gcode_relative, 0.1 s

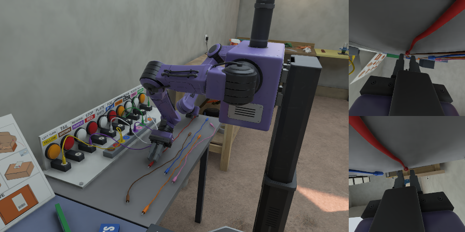R 376 -393 28, -2 -84 -54, 100 -2 0, 18. L 387 141 29, 2 84 -54, -100 3 0, 18. Base. Camera -29 1000 634, 33 -86 -40, -93 -37 4

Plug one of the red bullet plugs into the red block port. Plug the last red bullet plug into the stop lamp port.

T1 G91 G1 X0.4 Y-1.0 Z-1.6
T2 G91 G1 X0.0 Y0.9 Z-1.8
